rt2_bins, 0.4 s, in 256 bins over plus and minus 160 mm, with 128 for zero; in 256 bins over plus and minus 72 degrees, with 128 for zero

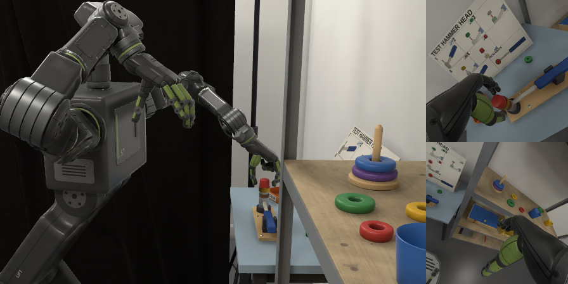R 269 -220 424, 0 0 -100, 100 -1 0, 96, tips 15 -12 123, 21 106 124, 4 106 125, -13 107 122, -28 104 102. L 427 332 115, -1 1 -100, -99 -16 0, 45, tips 15 -17 125, 23 -77 125, 7 -77 125, -10 -40 66, -21 -39 60. Base. Camera 591 -1173 636, -21 94 -25, 98 22 1

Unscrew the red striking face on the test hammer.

0 128 128 128 128 128 128 0 128 128 128 128 128 128 128 128 128 128 128 128 128 128 128 129 128 129 128 127 80 134 128 128 128 128 128 128 128 128 128 128 128 128 128 128 128 128 128 128
